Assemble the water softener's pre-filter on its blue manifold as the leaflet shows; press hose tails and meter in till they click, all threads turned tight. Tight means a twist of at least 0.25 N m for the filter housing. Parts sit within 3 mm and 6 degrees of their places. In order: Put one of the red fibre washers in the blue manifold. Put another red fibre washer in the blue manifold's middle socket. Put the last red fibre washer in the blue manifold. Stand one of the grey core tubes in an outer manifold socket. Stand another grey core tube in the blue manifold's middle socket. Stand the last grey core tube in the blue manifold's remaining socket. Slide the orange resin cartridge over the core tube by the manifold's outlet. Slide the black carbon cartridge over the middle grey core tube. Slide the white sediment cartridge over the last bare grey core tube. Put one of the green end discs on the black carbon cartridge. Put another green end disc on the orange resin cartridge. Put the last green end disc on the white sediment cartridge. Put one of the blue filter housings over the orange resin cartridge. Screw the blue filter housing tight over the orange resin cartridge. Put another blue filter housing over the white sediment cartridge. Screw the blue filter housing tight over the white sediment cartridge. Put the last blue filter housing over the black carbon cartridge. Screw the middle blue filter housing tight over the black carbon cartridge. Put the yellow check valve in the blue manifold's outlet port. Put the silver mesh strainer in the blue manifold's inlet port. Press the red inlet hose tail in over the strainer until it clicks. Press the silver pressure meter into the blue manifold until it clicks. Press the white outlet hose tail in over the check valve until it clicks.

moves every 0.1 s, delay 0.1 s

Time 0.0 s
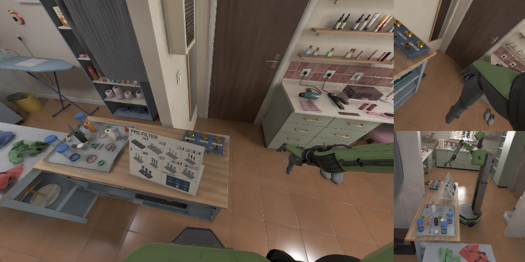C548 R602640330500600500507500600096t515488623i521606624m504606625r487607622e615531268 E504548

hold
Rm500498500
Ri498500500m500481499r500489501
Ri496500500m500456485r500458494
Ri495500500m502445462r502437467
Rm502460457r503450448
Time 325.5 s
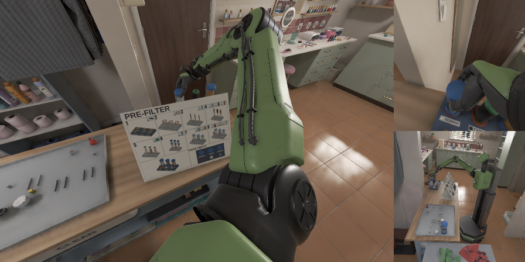C548 R473601417460591487469500595050t514513624i524579626m507578624r490543556e533521346 E451548

hold
R500501499500500500500t502521496i499490498m500490498
Rt501507500i500497500m500496500
Rt500499500i500501500m500501500
Rt500498500i500502500m500502500
Rt500497500i500503500m500503500
Rt500496500i500504500m500504500
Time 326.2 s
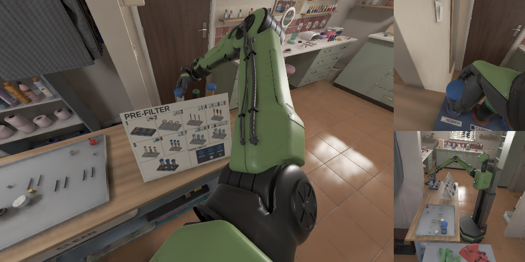C548 R474601417458590487471500596055t515511624i524581626m506580625r490543556e534522346 E451548

Rt500492500i500510500m500511501r500498504
Rt500494500i500508499m500509500r500499505
Rr500499505
Rm500501500r500499505
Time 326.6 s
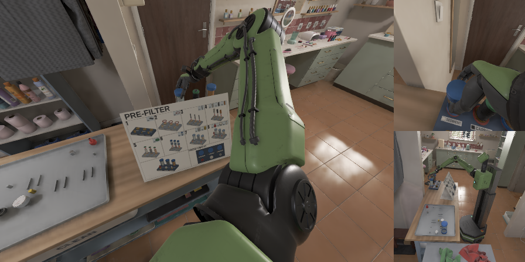C548 R474602417458590487471500596071t514504624i524589626m506589625r490542559e534522346 E451548

Rr500499505
Rr500499504
hold
hold
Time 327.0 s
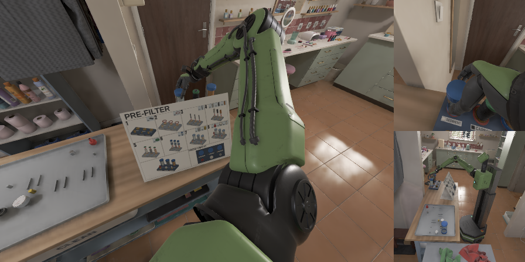C548 R474601417458590487471500596073t515503624i524590625m506590625r490541566e534522346 E451548

R499499499502496498500t500498500i500503500m500503500
R499498499505492495500
R498497499507489493500
R498498499508488492500
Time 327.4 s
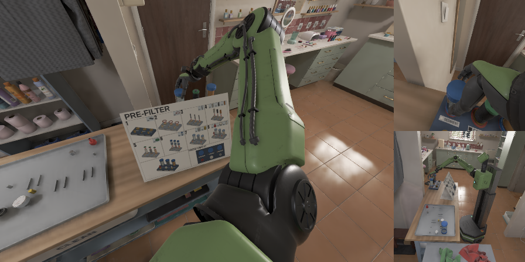C548 R473601417465593489461496592077t514501624i524593625m506593625r490540566e533521346 E451548

R498498499508487491500
R498498499507486491500
R498498499506486491500
R498498499506486491500
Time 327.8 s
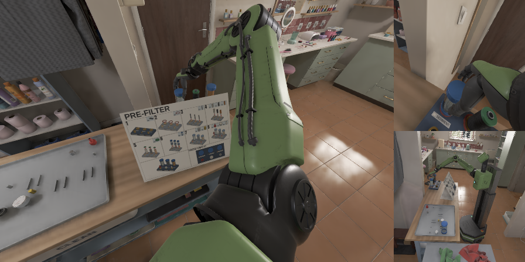C548 R473600417479598494443493582077t514501624i524593625m506593625r490540566e530520346 E451548

R498498499505486491500
R498497499505486491500
R499498499504487492500
R499499499503488493500
